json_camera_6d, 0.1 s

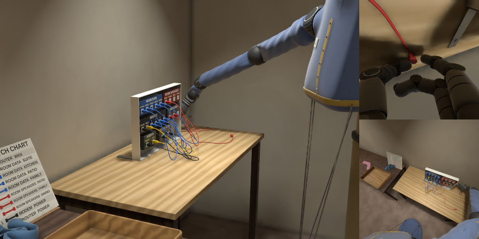R -73 42 2894, -62 78 6, -38 -24 -89, 0, tips 0 -28 170, 15 12 178, -15 -25 119. Base. Camera 1573, 0 -97 -23
{"arm": {"position": [-0.073, 0.042, 2.894], "rotation": [0.684, 0.575, -0.448, -0.382, -0.240, -0.892], "gripper": 0.000, "thumb": [0.000, -0.028, 0.170], "index": [0.015, 0.012, 0.178], "middle": [-0.015, -0.025, 0.119]}, "base": [0.000, 0.000, 0.000]}

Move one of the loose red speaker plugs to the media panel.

{"arm": {"position": [-0.077, 0.051, 2.900], "rotation": [0.692, 0.577, -0.434, -0.372, -0.230, -0.899], "gripper": 0.000, "thumb": [0.000, -0.028, 0.169], "index": [0.015, 0.012, 0.178], "middle": [-0.015, -0.025, 0.119]}, "base": [0.000, 0.000, 0.000]}
